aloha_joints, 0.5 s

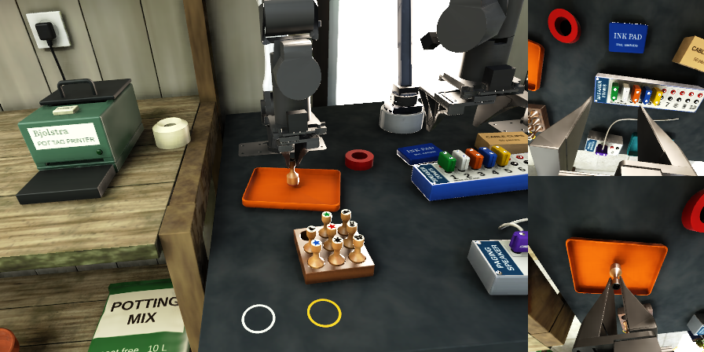R joints 1 -15 131 58 89 -2, 242 -295 58, 10 2 -99, -5 100 1, 13. L joints 52 35 58 88 90 52, 268 -28 121, -2 2 -100, 1 100 2, 75. Camera 808 -351 369, -86 1 -51, 5 100 -7
[0.916, 0.616, 1.020, 1.533, 1.570, 0.902, 1.00, 0.020, -0.255, 2.284, 1.008, 1.556, -0.033, 0.17]

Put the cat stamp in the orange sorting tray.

[0.916, 0.616, 1.020, 1.533, 1.570, 0.902, 1.00, 0.020, -0.265, 2.325, 0.976, 1.556, -0.033, 0.03]
